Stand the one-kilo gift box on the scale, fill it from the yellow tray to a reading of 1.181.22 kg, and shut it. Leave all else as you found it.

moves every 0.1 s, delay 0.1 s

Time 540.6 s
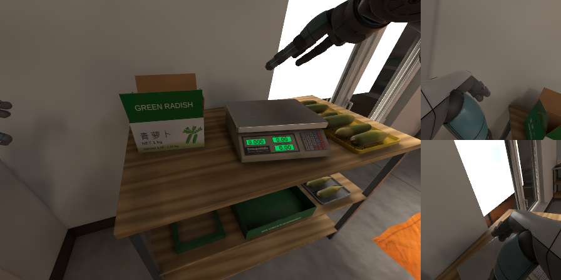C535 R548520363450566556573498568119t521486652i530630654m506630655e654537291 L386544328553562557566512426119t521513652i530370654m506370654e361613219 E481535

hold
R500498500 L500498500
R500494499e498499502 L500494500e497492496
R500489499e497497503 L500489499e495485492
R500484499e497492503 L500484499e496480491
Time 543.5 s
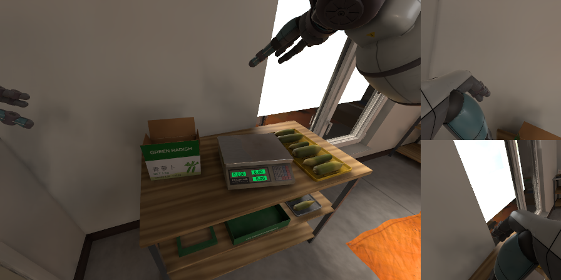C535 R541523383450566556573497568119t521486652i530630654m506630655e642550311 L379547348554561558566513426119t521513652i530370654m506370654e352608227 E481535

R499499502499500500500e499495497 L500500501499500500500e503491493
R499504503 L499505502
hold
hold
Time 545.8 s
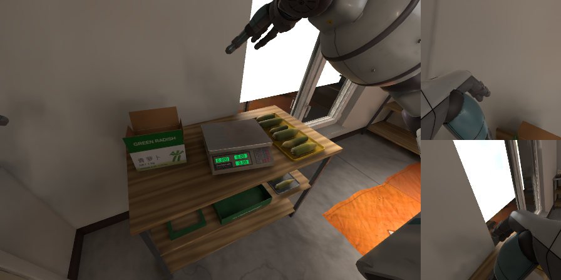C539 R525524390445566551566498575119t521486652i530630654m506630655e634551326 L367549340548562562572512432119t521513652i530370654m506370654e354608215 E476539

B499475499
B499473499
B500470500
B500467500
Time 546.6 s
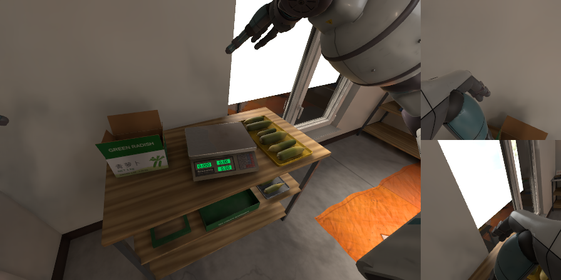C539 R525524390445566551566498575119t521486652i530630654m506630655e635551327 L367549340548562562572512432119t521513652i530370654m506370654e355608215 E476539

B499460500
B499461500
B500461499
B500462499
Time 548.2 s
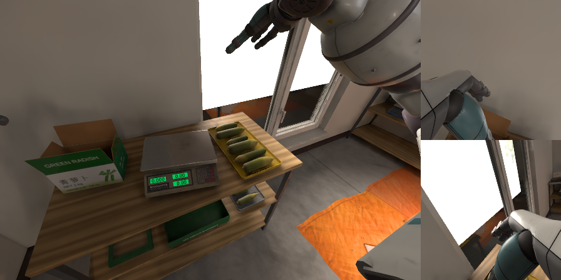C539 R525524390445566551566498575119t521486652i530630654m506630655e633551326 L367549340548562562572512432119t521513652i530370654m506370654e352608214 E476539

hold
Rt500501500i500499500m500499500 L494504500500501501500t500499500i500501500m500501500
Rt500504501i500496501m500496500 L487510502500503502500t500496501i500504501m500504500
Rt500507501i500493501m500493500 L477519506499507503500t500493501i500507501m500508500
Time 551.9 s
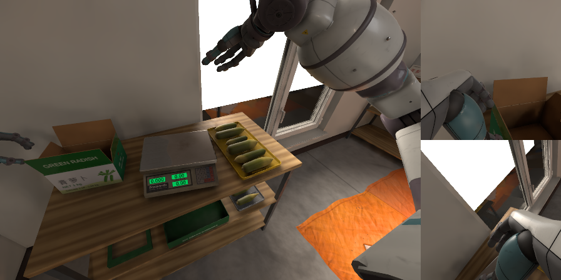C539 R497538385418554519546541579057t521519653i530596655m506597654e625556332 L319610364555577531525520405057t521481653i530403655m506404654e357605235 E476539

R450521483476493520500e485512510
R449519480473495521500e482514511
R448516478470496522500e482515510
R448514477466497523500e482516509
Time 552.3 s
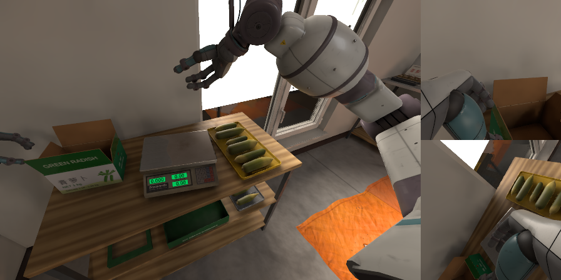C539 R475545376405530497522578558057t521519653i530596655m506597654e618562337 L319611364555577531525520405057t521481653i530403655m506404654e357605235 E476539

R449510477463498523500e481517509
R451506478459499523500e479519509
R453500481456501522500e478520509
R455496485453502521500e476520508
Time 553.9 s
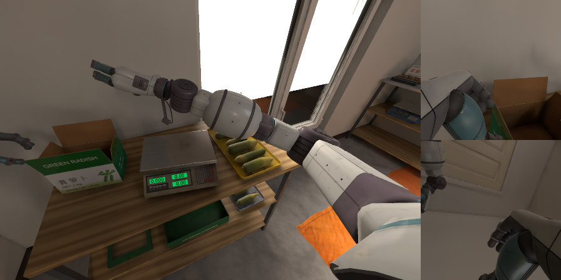C539 R416552391425515564447429454057t521519653i530597655m506597654e578591346 L319611364555577531525520405057t521481653i530403655m506404654e357605235 E476539

R484537519452508507500e479515498
R485540515454509506500e480514497
R486542511456509505500e481512497
R488542506459509504500e482511498
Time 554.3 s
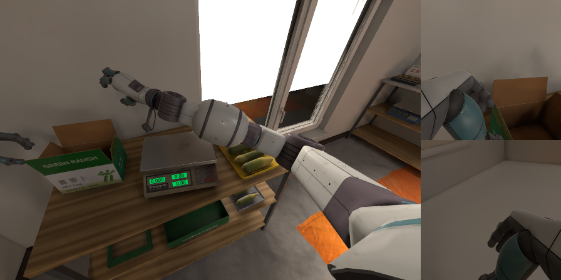C539 R409570398428548551453413516057t521519653i530597655m506597654e569597345 L319610364555577531525520405057t521481653i530403655m506404654e357605235 E476539

R489543502462509503500e483511498
R491541499464510501500e483509498
R492538495467509500500e484506498 L500498500500500500500
R493538492470509500500e486506498
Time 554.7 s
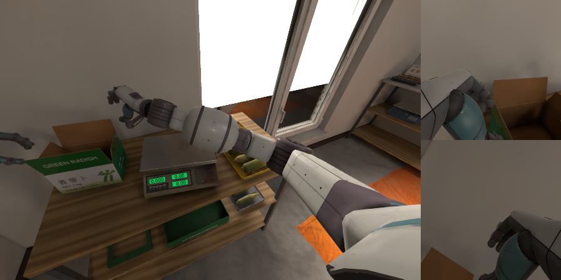C539 R405588396432567528460433563057t521519653i530597655m506597654e563600344 L319610364555577531525520405057t521481653i530403655m506404654e357605235 E476539

R494537490473509499500e487506498
R495532490477508499500e489505498
R496527489480506498500e490503499
R498524490482506498500e491503499
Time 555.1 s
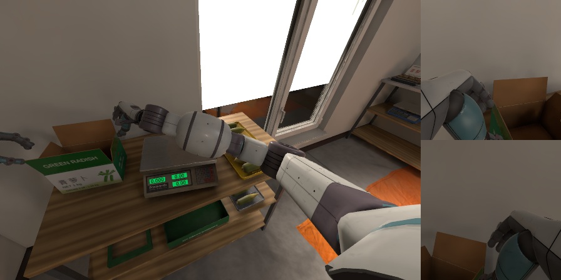C539 R403602391434575510469461586057t521519653i530597655m506597654e558603343 L319611364555577531525519405057t521481653i530403655m506404654e357605235 E476539

R499519491485505498500e492502499
R499515492488504498500e494501499
R499512493491503498500e495501500
R499509495494502498500e497501500
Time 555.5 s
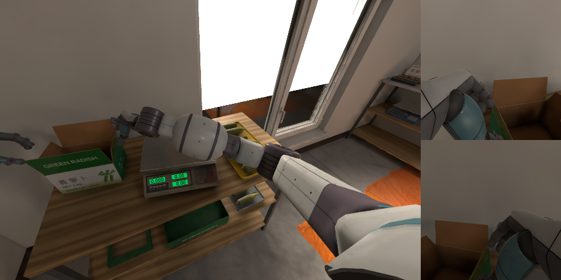C539 R403609387436577500474479594057t521519653i530597655m506597654e555604343 L319611364555577531525519405057t521481653i530403655m506404654e357605235 E476539

Re498500500
R500500499
R501500499500500500500
hold
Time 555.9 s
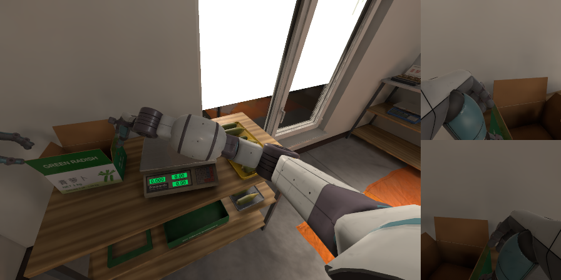C539 R403611386437578498474481595057t521519653i530597655m506597654e554604343 L319611364555577531525519405057t521481653i530403655m506404654e357605235 E476539

R500499501
hold
hold
hold
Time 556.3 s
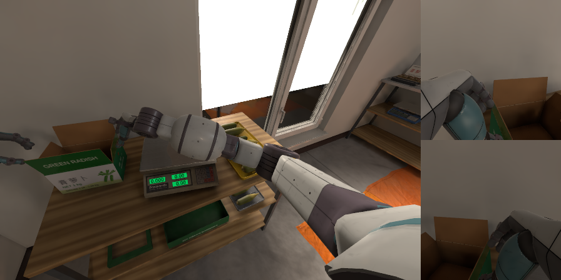C539 R403611387437577498474481595057t521519653i530597655m506597654e555604343 L319611364555577531525519405057t521481653i530403655m506404654e357605235 E476539

hold
R500504500 L500504500
R499510500 L500509500
R498519499 L502519500
R497526499e500511494 L503526500
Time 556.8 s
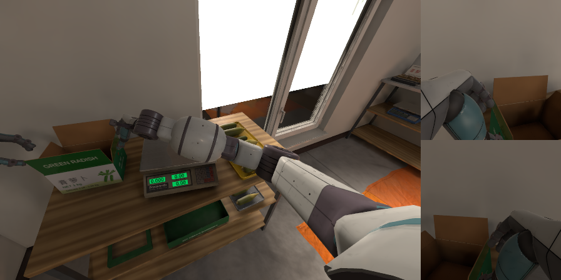C539 R402614386437577498474481595057t521519653i530597655m506597654e554606342 L320614364555577531525520405057t521481653i530403655m506404654e358607235 E476539

R497532498500501500500e500513492 L504532500
R497533498e500515491 L503532501
R496531498e499515490 L504529501
R496528498e498513491 L505527500499500500500
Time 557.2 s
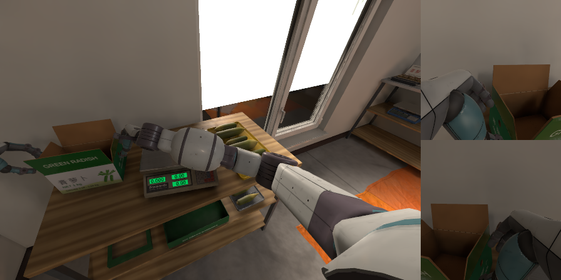C539 R401628386437578499475481595057t521519653i530597655m506597654e554612338 L321628364556577531525519405057t521481653i530403655m506404654e361612234 E476539

R495522499e497510493 L505521501
R495518499e496508494 L505518501
R496515499e496507495 L505516501
R496512498e497505496 L504512501
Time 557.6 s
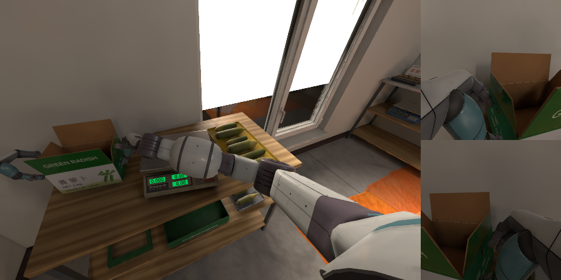C539 R399636385437577499475481595057t521519653i530597655m506597654e552615336 L324636365556577530525519405057t521481653i530403655m506404654e363615233 E476539

R497509498 L503508501
R498506499 L502505500
hold
L500501500
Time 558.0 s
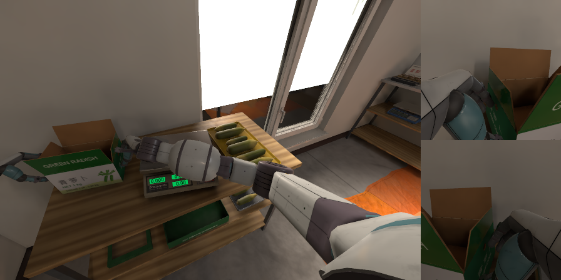C539 R398639385437577499475481595057t521519653i530597655m506597654e551617335 L324638365556577530525519405057t521481653i530403655m506404654e364616233 E476539

hold
hold
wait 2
R499500500 L501500500
R497500499 L503500501
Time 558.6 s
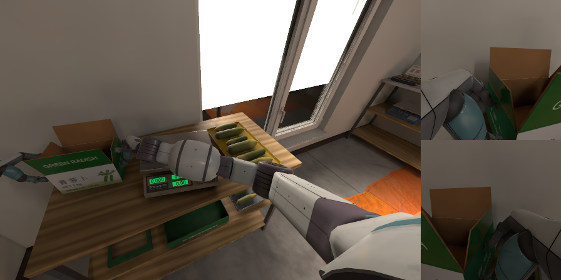C539 R398639385437577499475481595057t521519653i530597655m506597654e551617335 L324638365556578530525519405057t521481653i530403655m506404654e364616233 E476539

R496500499 L504500501
R496500499 L504500501
R496500499 L504500501
R496500499 L504500501
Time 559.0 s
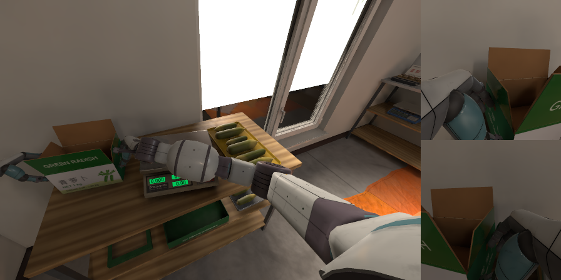C539 R397639385437577499475481595057t521519653i529596655m506597654e550617335 L326638365555578530526519405057t521481653i529404655m506404654e364617233 E476539

R496500498 L504501501
L504501501
Li502500500
Ri502500500 L504501502
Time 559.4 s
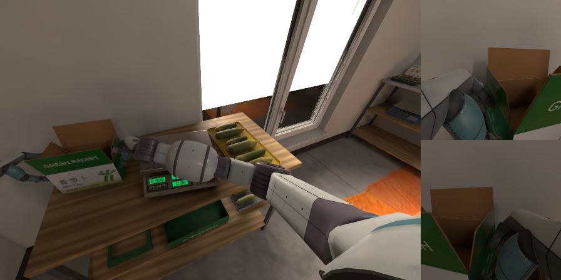C539 R396639385437578500476481595057t521519653i529597654m506597654e549617335 L326638365555578531526519405057t521481653i529404654m506404654e364617232 E476539

R496500498
Li502499500
hold
Ri503500500 Li503499500
hold
R497496497i503500501 L504497501
R497490497 L504491501i503500501
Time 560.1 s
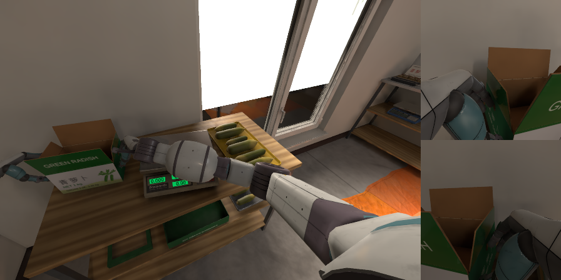C539 R396638385437578500476481595057t521519653i530597654m506597654e549617334 L326638365555578531527519405057t521481653i530403654m506404654e365617232 E476539

R496479497 L504480501
R496468497 L504469501
R496459497e497481513 L504460501
R496455497e497478515 L504456501
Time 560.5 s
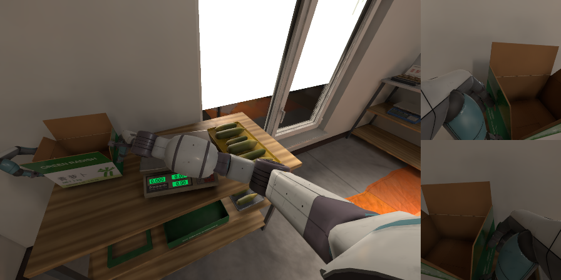C539 R396627385437578500477481595057t521519653i530597655m506597654e549613338 L326626365555578531527519406057t521481653i530404655m506404654e362614232 E476539

R498455498e498478514 L506456502i502499500
R501457498e500480512 L508459502
R508462499e506483511 L514463503
R515468499e514486509 L522469504
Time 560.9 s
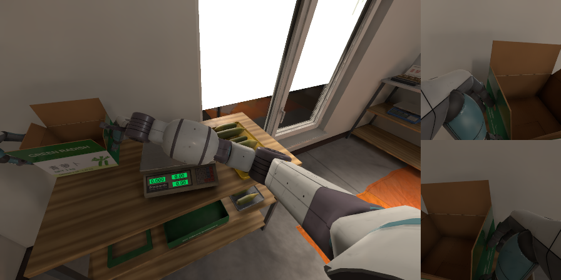C539 R398609385437578500477481595057t521519653i530597655m506597654e550605343 L328609366555578531527519405057t521481653i530404654m506404654e359609233 E476539

R525477501i502501500e523489506 L532478505500503499500i502498501
R533483502500499501500e532491503 L540483506501503499500
R541491503e540494500 L548490507
R547497504i502500500e547496497 L554497508i502500500
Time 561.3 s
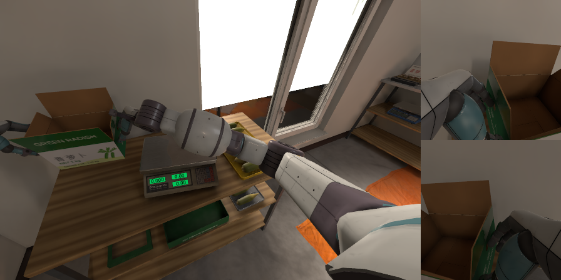C539 R412603386437577501478481596058t521519653i530597655m506597654e562602344 L342602367555577531526519405058t521481653i530402655m506404654e360611232 E476539

R551498505500499500500e551495495 L557499509500503500500
R552500505e552493492 L559500509
R552502504500499500500i502500500e553492490 L559501509500503499500i502500500
R552500504e553489488 L559501509501504499500
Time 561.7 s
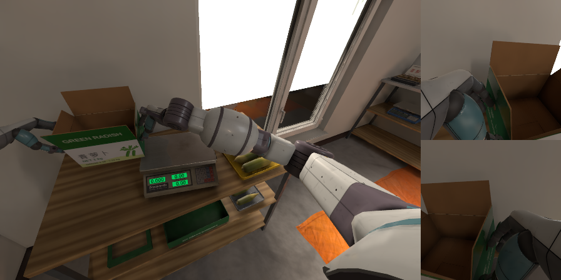C539 R435602389437577502479480596057t521519653i530597655m506597654e584599340 L364602370555578530525519405057t521481653i530403655m506404654e364617231 E476539

R552502504499499500500e553488486 L559502509
R552500505e552485485 L559500509
R552502505500499500500e552483482 L559501509500503500500
R552501505500500500500e551481480 L559501509
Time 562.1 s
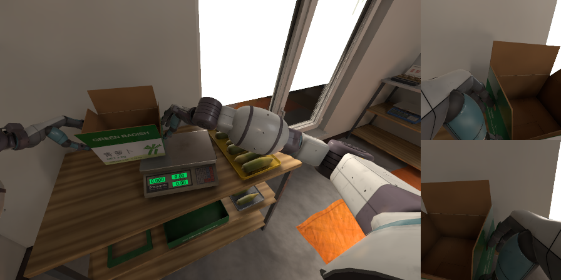C539 R458603391437577502480481596057t521519653i530597654m506597654e606594333 L387602373556578529523519405057t521481653i530404655m506404654e370623234 E476539

R552500505e549477479 L559499509500503499500
R552502504e548475477 L558502508500503499500
R551502504e546474476 L557502508
R548501504500499501500e541473476 L554501508500503500500
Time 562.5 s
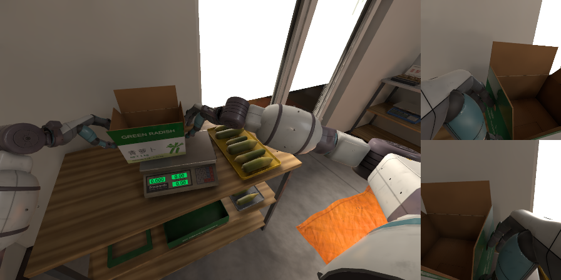C539 R480604394437578503481481596058t521519653i530597654m506597654e626584323 L409602377557577528522519404057t521481653i530404655m506404654e377627239 E476539

R541504503 L547503506500503500500i501499500
R532504503500499500500 L538504505
R521508501 L528508504
R510509500500499500500 L517510503
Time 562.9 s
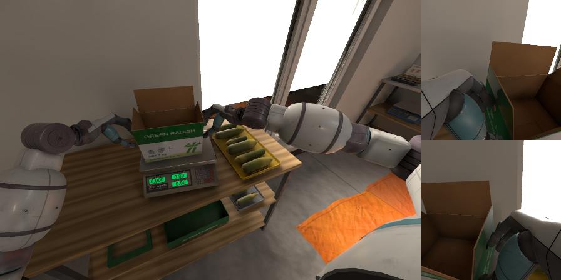C539 R495606396437577503482481596058t521519653i530597654m506597654e637576315 L424604379557578528521519404057t521481653i530404654m506404654e383630243 E476539

R503511499 L509511501
R499511498 L505512501
R497510498 L504510501
R497507498 L504507501i502498501
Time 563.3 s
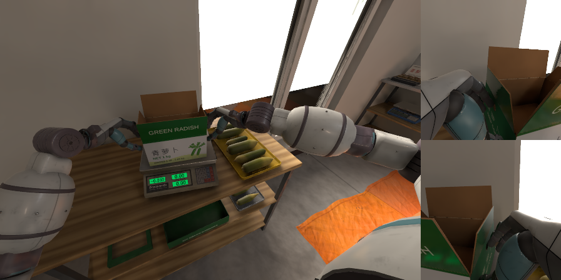C539 R497610396437577504482481597058t521519653i530597654m506597654e638576314 L426609379557577527521519404057t521481653i529404654m506404654e385632242 E476539

Ri501500501 L504504500500502500500
Ri501499501
hold
Ri501499500
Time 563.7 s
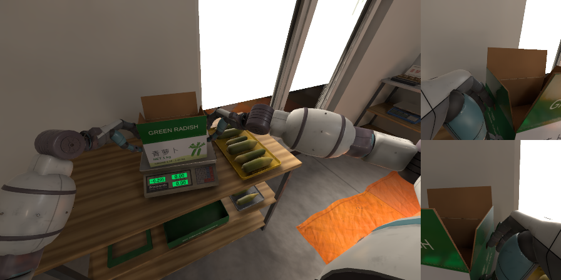C539 R497611396437577504482481596058t521519653i530597655m506597654e638577314 L426610379557577527520519404058t521481653i529402655m506404654e385632242 E476539

Li503500500
R498500499 L502500501
R502499500 L499498500
R509497501 L493495497500502499500
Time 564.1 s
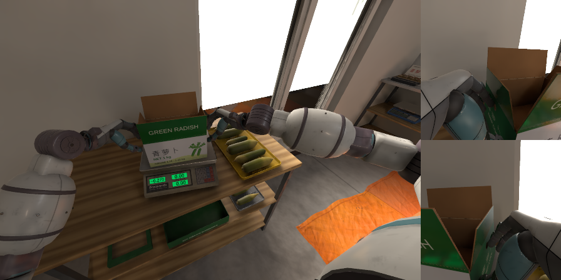C539 R498611396437577503482481596057t521519653i530597655m506597654e639576314 L426610379557577527520519404057t521481653i531403655m506404654e384632242 E476539

R518493503501499498500 L486491494500502499500
R529490505502499495500i499500500 L480487490499503497500i499500499
R539489506503498490500 L478483484497506495500i498501499
R544490506504498487500 L479482481497508493500i498501500
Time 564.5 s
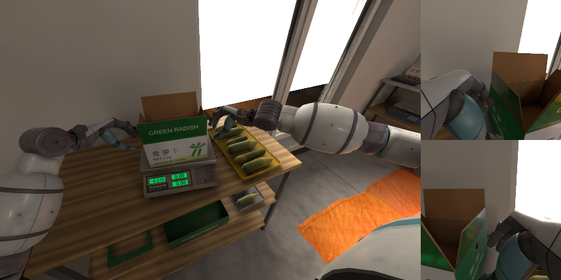C539 R509608398442582505479480596057t521519653i530596655m506597654e645567310 L419604374562575523516516403057t521481653i531403654m506404654e379629240 E476539

R543491505504498487500 L481482481497508493500
R534494504503498489500 L486486485497506494500
R523496503502499492500 L490490490497504496500
R512499502 L495496495498503498500
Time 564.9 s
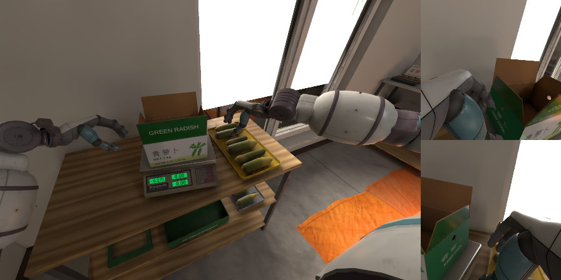C539 R524605400456589507473479594057t521519653i530597655m506597654e650558305 L413598368569571514508511401057t521481653i530404655m506404654e375625238 E476539

R505499501501500498500 L498498499
hold
hold
hold
hold
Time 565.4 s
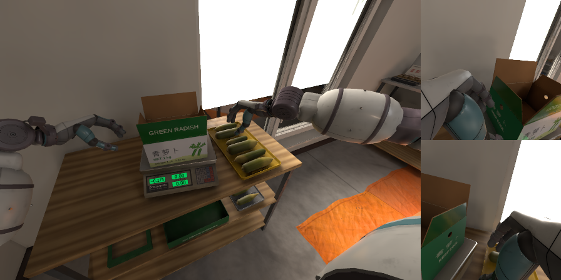C539 R526605400457590508473479594057t521519653i530597655m506597654e651557304 L412598367570570513507511401057t521481653i530404655m506404654e374625238 E476539

hold
hold
R501501500
R502502500500500499500
R503504500501499498500e501494500
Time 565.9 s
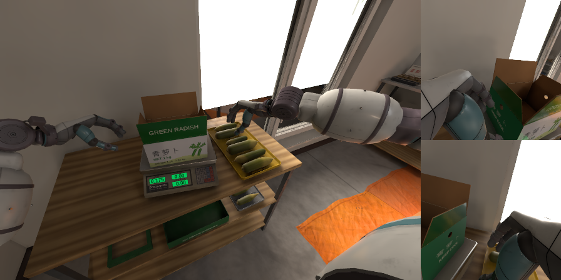C539 R526605400458590508473479594057t521519653i530597655m506597654e651557304 L412598367570570513507511401057t521481653i530404655m506404654e374625238 E476539

R503505499501499498500e501492500
R505505499501500497500
R506506499501500496500
R508507499502499496500e501495498
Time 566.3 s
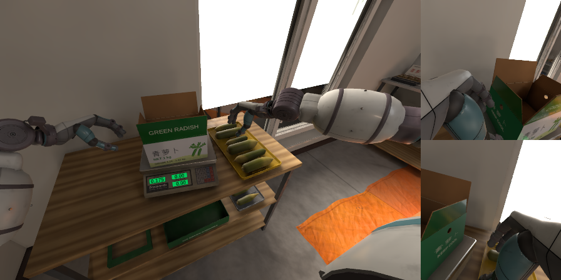C539 R528607399461592509471479593057t521519653i530597655m506597654e651555303 L413597367570570513507511401057t521481653i530404655m506404654e374625238 E476539

R509508499502499496500e503491497
R510509498502499495500e503491497
R511512497502500494500e502495497
R512510498502500495500e504493495
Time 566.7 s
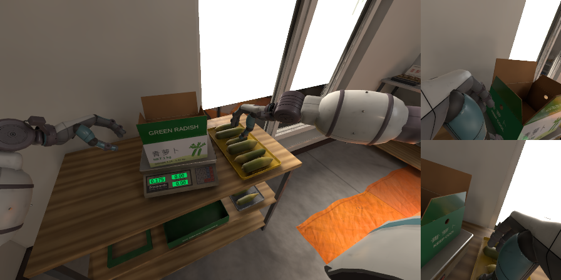C539 R532611398467594511469478592057t521519653i530597655m506597654e652552302 L413598367570570512507510401057t521481653i530404655m506404654e374625238 E476539

R514511498502500495500e503494495
R516513497502499494500e505493494
R516512497502499494500
R517512497502500494500
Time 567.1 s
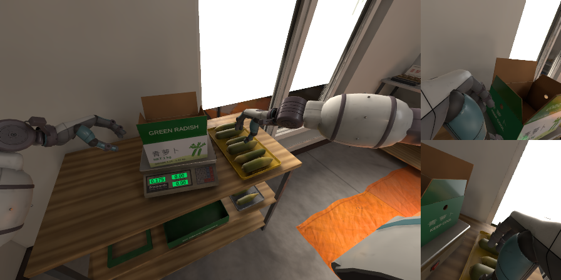C539 R538616398474596514466477591057t521519653i530597655m506597654e654549299 L412597367570570513507511401057t521481653i530404655m506404654e374625238 E476539

R517513495502500495500
R516512495502500495500
R515512495501499495500
R515513495501499496500
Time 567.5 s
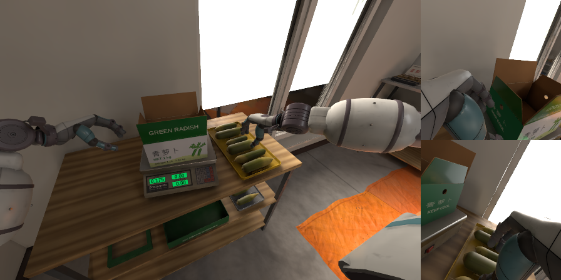C539 R545621396482597517464477591057t521519653i530597655m506597654e656548296 L412598367570570513507511401057t521481653i530404655m506404654e374625238 E476539

R515513495501500496500
R513512494501500496500
R512511494501500497500
R511511495501500497500e503499494
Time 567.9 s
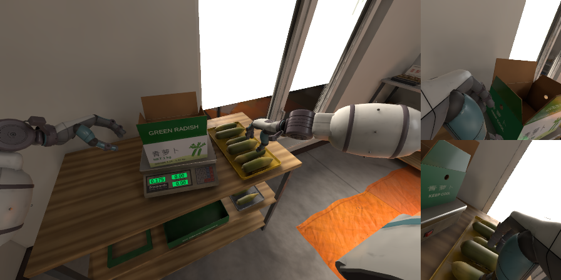C539 R551627393487597518463478590057t521519653i530597655m506597654e657547293 L412598367570570513507511401057t521481653i530404655m506404654e374625238 E476539

R510509495500500497500e502500494
R508508496500500498500e503505494 Le500502501
R506506496500500499500
R505507496
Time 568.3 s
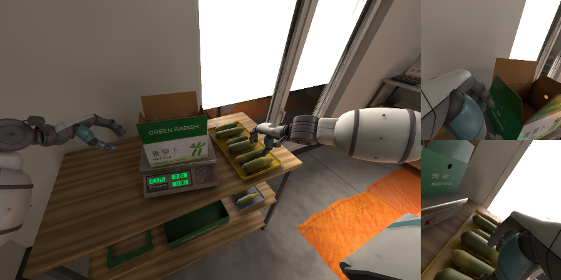C539 R556629391490598519462479590057t521519653i530597655m506597654e659547290 L413597366570570513507511401057t521481653i530404655m506404654e374624238 E476539

R506509495500500498500
R504505497
hold
R500501500
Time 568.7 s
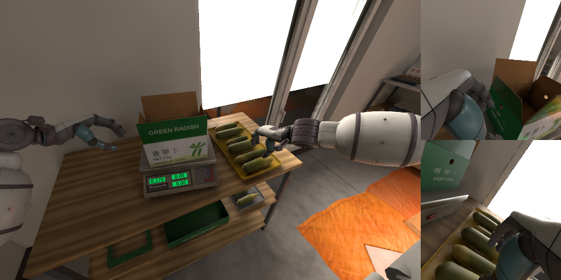C539 R557632390492598519462479590057t521519653i530597655m506597654e659547289 L413597366570570513507511401057t521481653i530404655m506404654e374625238 E476539

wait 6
R500500499
hold
hold
R501501500t500501500i500499500
R500505501498500499500
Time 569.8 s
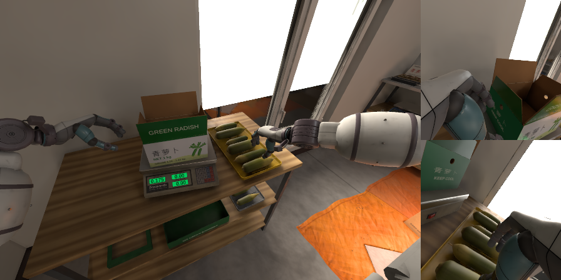C539 R557632390492598519462479590057t521519653i530596655m506597654e659547289 L413597367570570513507511401057t521481653i530404655m506404654e374625238 E476539

R500511501496500498500t500505499i500496499m500499500
R500520503493500497500t500501500i500498500
R500529504489500495500t500502500i500498500
R500533504488500495500t500506500i500496500m500498500
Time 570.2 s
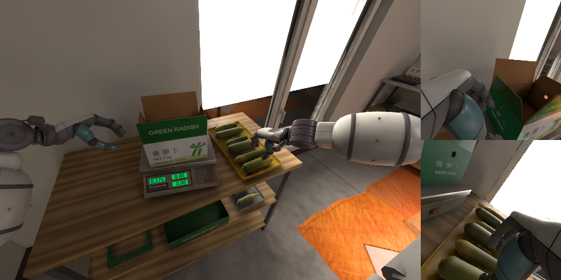C539 R558638390495599511461488591053t521522653i530594655m506596654e656548295 L413597367570570513507511401057t521481653i530404655m506404654e374625238 E476539

R500532503488500495500t500499500i500501500m500501500
R502527499491500496500t500498500i500502500m500498500
R503519495495500497500t500497500m500499500
R504513492
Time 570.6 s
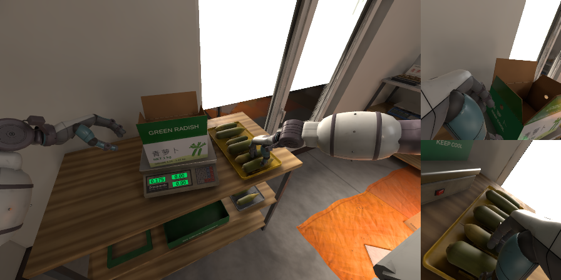C539 R558651389501600496461504592052t521522653i530594655m506595654e652550302 L413597366570570513507511401057t521481653i530404655m506404654e374625238 E476539

R504510492
R504510493
R502508497i500499500
R501504499m500499501
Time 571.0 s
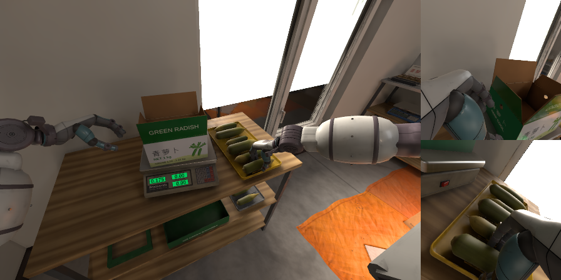C539 R560654387502600496461504592053t521522653i530595655m506595654e653551302 L413597367570570513507511401057t521481653i530404655m506404654e374625238 E476539

hold
hold
Rt500502500i500499500
Rt500505500m500499500
Rt500508500
